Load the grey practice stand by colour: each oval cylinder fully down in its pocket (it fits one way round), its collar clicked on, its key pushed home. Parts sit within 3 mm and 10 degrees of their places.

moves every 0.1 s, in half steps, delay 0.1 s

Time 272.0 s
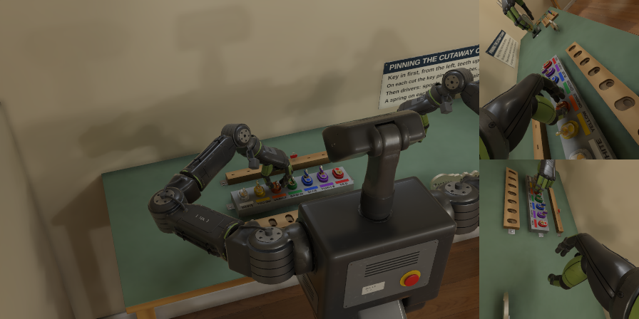C539 R610763594501600499405501531050t515514624i524579625m506579625r490540566l479539560e677736532 L516784573505600501404505473018t515470624i524437625m507437625r490459565l479460559e447746508

L510440522496484507500l500501501
L515452532496466505500r500501501
L518468539499444504500
L516482543500430500500
L521488548502424499500
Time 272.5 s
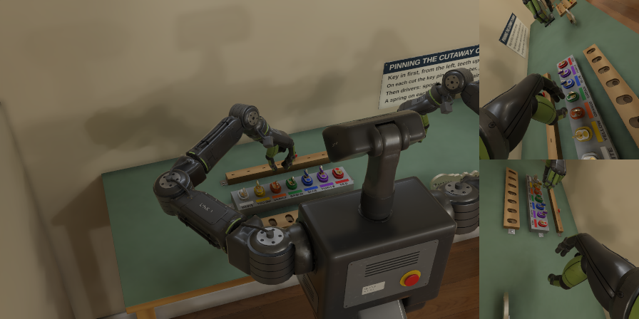C539 R610763594501600499405501532050t515514624i524579625m506579625r490540566l479539560e677736532 L519772581500600498417499445018t515470624i524437625m507437625r490460566l478461560e451737514

L523490555502424501500e531466528
L526490558500424500500e543466536
L526490558501422498500e556470542
L525492556502422499500e568474546
L522494553502422501500e575480543
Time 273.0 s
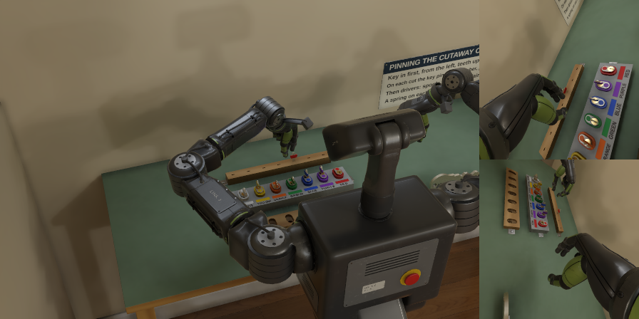C539 R610763594501600499405501531050t515514624i524579625m506579625r490540566l479539560e677736532 L526770597502600497473498404018t515470624i524437625m507437625r490460566l478461560e464729523

L516494543502424501500e578480540
L514504531502430501500e574486533
L511516526502456501500
L510528524500484500500
L506540516
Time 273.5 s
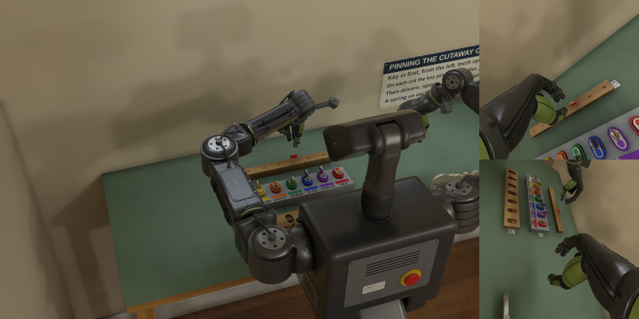C539 R610763594501600499405501532050t515514624i524579625m506579625r490540566l479539560e677736532 L531772607502600499528498404018t515470624i524437625m507437625r490460566l478461560e480728531

L502544507
L502526501
L501506498
hold
hold
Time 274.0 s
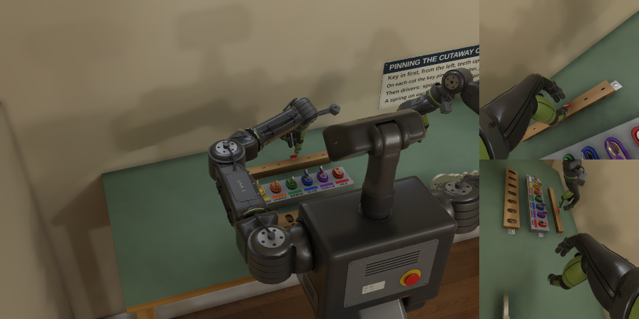C539 R610763594501600500405501531050t515514624i524579625m506579625r490540566l479539560e677736532 L532780609502600498528498404018t515470624i524437625m507437625r490460566l478461560e482732532

L497512497
L497524497
L497530497
L497526497502500501500
L499516496
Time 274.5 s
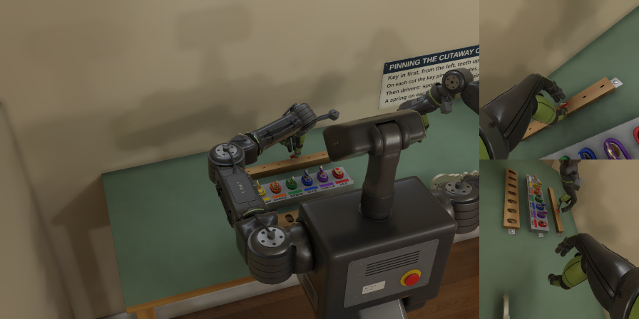C539 R610763594501600499405501532050t515514624i524579625m506579625r490540566l479539560e677736532 L531786609502600499529498404018t515470624i524437625m507437625r490460566l478461560e481735531

L499504496
L499498498
Lt500497500i500504500m500504500
hold
Lt500497500i500504500m500505500
Lt500497500i500504500m500505500
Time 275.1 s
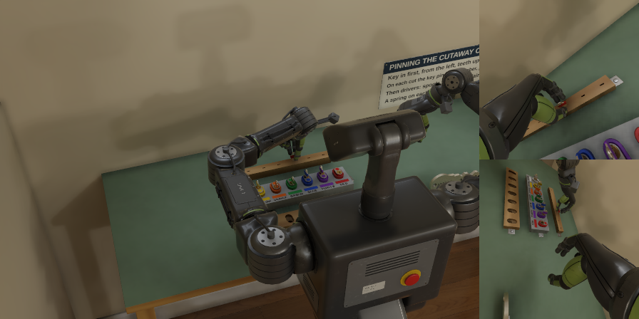C539 R610763594501600499405501532050t515514624i524579625m506579625r490540566l479539560e677736532 L531787609502600499529499404012t515468624i524440625m507440625r490460566l478461560e481735531

Li500504500m500505500
Lt500497500i500504500m500505500
Lt500497500i500505500m500505500
Li500505500m500504500
Lt499497501i500504500m499500500
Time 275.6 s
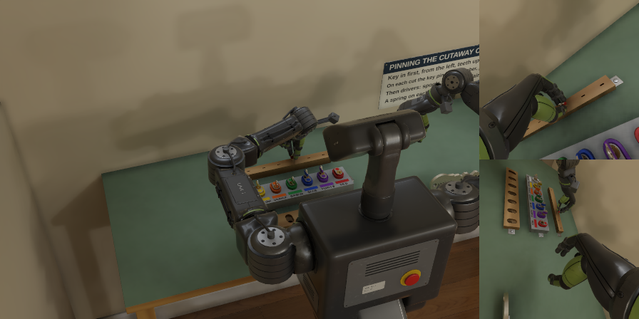C539 R610763594501600499405501532050t515514624i524579625m506579625r490540566l479539560e677736532 L531786609502600499529499404002t516464624i524446626m507447626r490460566l478461560e481735531

Lt499500500i500501499m499502499
Lt501493497i499504498m499505497r500500499l501499499
Lt502486494i498507497m499509496r500500497l501500497
Lt502482493i497510496m499510495l501500497
Lr500500497l501500497
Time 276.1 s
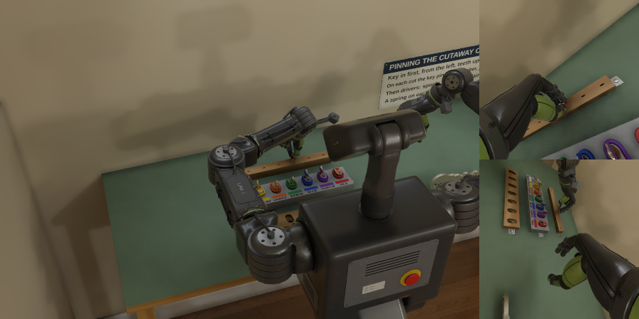C539 R610763594501600499405501531050t515514624i524579625m506579625r490540566l479539560e677736532 L531787609502600499529499404000t515462623i524448625m506448625r490460564l479461558e481735531

Lm500510495r500500497l501500497
hold
Lr500500497l500500498
L499494498r500499497l500500498
L499470498
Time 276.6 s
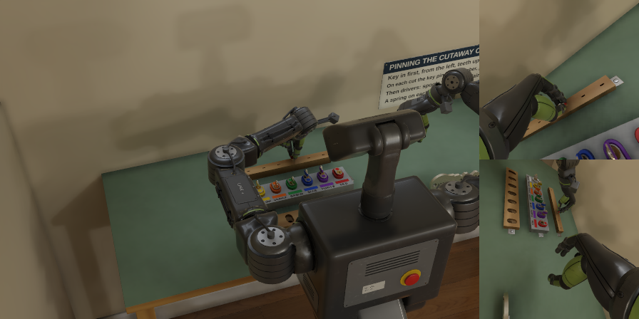C539 R610763594501600499405501531050t515514624i524579625m506579625r490540566l479539560e677736532 L531787609502600499529499404000t515462623i523448625m506448625r490460560l479461554e481735531

L499442498m499509495r500499498l500499498e504466501
L499422498e502456499
L501416496500502500500e506458500
L510428486500516500500r500499499l500499499e497470497
L518450476500532500500e480480490
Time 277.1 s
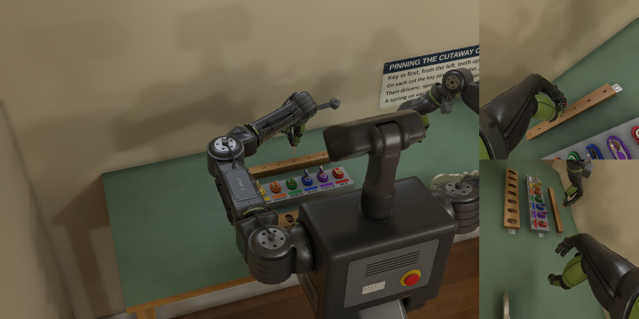C539 R610763594501600500405501532050t515514624i524579625m506579625r490540566l479539560e677736532 L532768608502600499524499403000t515462624i523448625m506449625r490459557l479460552e481726531

L522472469501552498500e468496488
L527490466501566498500r499499499l500499499e464512487
L531500461501574498500e466520488
L534502458501574498500
L534502458502574499500
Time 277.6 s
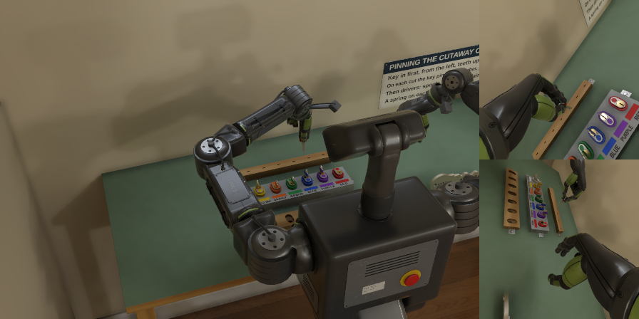C539 R610763594501600499405501531050t515514624i524579625m506579625r490540566l479539560e677736532 L539765600503600499471500404000t515462624i523448625m506449625r490458556l478458551e472728527

L536504458502576499500
L535504458502576499500
L533504460501574498500
L531502461500568500500
L527502464502560501500
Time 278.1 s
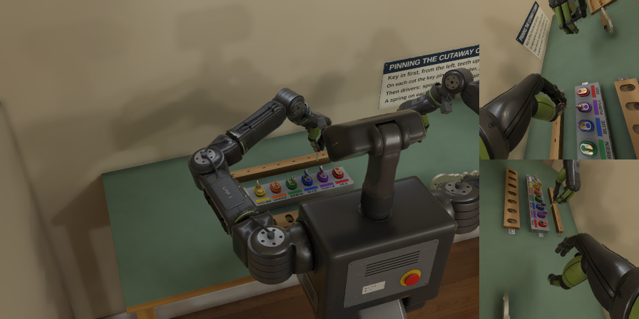C539 R610763594501600499405501532050t515514624i524579625m506579625r490540566l479539560e677736532 L549766589503600499416502445000t515462624i523448625m506449625r490458556l478458551e473736528

L520500475502544499500
L512500483501528498500
L503500490500514500500
hold
hold
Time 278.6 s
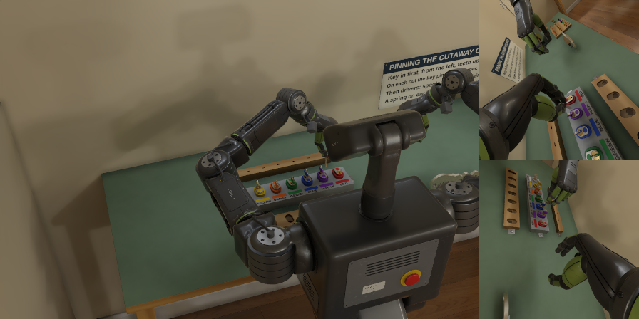C539 R610763594501600499405501532050t515514624i524579625m506579625r490540566l479539560e677736532 L553767585504600499404503473000t515462624i523448625m506449625r490458556l478458551e476738529

L523498507498500499500
L547500516499502498500
L554508516499504498500e555496519
L540518512499502498500
L522524504
